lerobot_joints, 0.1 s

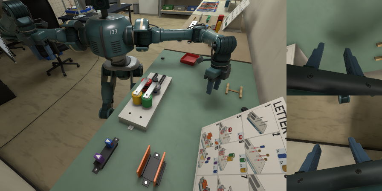R joints 117 68 -77 127 -57 113 -114, 289 -265 242, 0 1 -100, -1 100 1, 62. L joints 92 96 -81 96 -94 96 -142, 352 576 115, 10 8 -99, -63 77 0, 44. Torso joints 283. Base. Camera 844 310 542, -71 -10 -70, -10 99 -5
{"right_j1.pos": 117.5, "right_j2.pos": 68.1, "right_j3.pos": -77.3, "right_j4.pos": 126.7, "right_j5.pos": -56.5, "right_j6.pos": 112.5, "right_j7.pos": -113.8, "right_grip.pos": 56, "left_j1.pos": 92.5, "left_j2.pos": 95.8, "left_j3.pos": -80.9, "left_j4.pos": 95.7, "left_j5.pos": -93.7, "left_j6.pos": 96.0, "left_j7.pos": -141.5, "left_grip.pos": 40, "t1.pos": 283.1, "forward.pos": 0.0, "left.pos": 0.0, "turn_left.pos": 0.0}

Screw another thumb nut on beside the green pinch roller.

{"right_j1.pos": 117.4, "right_j2.pos": 68.1, "right_j3.pos": -77.3, "right_j4.pos": 126.8, "right_j5.pos": -56.6, "right_j6.pos": 112.5, "right_j7.pos": -113.7, "right_grip.pos": 56, "left_j1.pos": 89.9, "left_j2.pos": 93.2, "left_j3.pos": -81.5, "left_j4.pos": 83.8, "left_j5.pos": -96.6, "left_j6.pos": 91.7, "left_j7.pos": -141.2, "left_grip.pos": 40, "t1.pos": 283.4, "forward.pos": 0.2, "left.pos": 0.0, "turn_left.pos": 0.0}
